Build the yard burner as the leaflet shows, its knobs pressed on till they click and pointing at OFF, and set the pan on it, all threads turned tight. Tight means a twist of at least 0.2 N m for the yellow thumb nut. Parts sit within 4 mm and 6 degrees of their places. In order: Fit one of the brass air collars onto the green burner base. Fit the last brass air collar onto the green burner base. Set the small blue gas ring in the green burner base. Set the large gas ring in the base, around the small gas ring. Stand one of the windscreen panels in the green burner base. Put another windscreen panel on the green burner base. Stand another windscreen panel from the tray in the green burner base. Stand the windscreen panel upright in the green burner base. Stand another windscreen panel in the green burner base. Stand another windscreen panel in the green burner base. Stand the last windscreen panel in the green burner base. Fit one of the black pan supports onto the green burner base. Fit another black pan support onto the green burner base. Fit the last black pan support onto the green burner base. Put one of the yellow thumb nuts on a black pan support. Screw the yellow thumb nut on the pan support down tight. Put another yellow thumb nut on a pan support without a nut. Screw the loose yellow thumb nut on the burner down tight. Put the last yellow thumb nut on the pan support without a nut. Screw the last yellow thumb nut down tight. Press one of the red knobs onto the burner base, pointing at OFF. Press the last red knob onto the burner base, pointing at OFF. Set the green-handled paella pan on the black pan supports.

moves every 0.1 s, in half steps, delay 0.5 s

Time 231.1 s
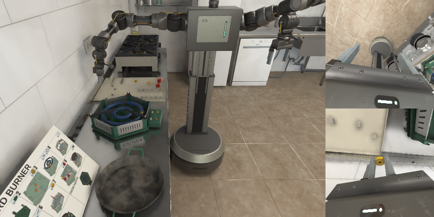C532 R383659583484599495534500406025e424559631 L663602533500600500407500463110e713518567

B505500500
B504500500
B503500500
hold
hold
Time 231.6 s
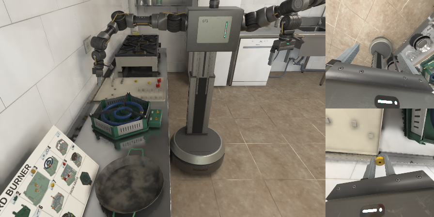C532 R383659579484599495534500406025e424559627 L663602529500600500407500463110e713518563

hold
hold
hold
hold
hold
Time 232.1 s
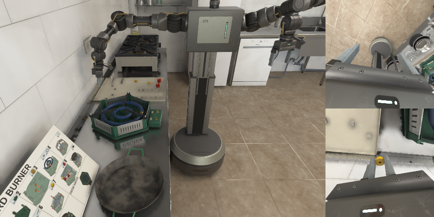C532 R383659577484599495534500406025e424559625 L663602528500600500407500463110e713518561

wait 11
B500500502
B500500510
B500500525
R502498497 B500500541
R504498495 L504502501 B500500555
